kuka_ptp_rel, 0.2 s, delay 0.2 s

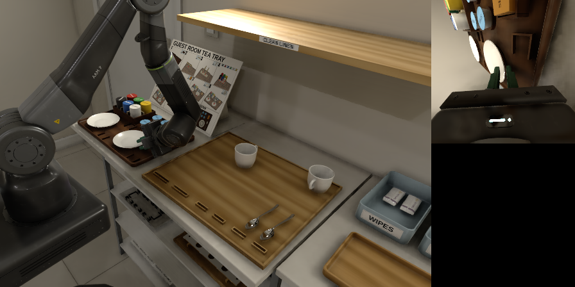R joints 14 53 100 62 66 -60, 424 65 892, 0 83 -55, -2 -55 -83, 14. Torso joints 508. Base. Camera -119 -700 1459, 66 54 -52, 65 -76 4

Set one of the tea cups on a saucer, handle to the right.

PTP_REL {A1 -0.11, A2 -2.45, A3 -0.55, A4 -3.11, A5 -1.44, A6 -3.60}
GRIP(33.0)
